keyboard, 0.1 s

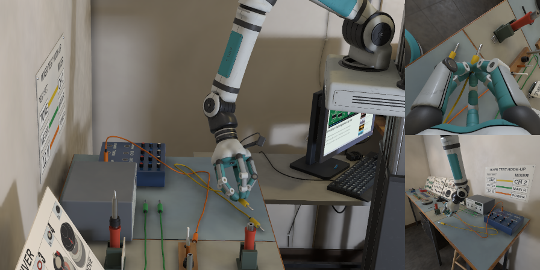R 134 768 1548, 24 75 -62, -97 18 -16, 9, tips 0 -12 144, 11 -3 143, 8 10 144, -6 11 145, -13 -6 144. Camera 853, 2 36 93, 100 -5 0

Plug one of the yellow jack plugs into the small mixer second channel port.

> a6 r5 w5 q3 j3 x9
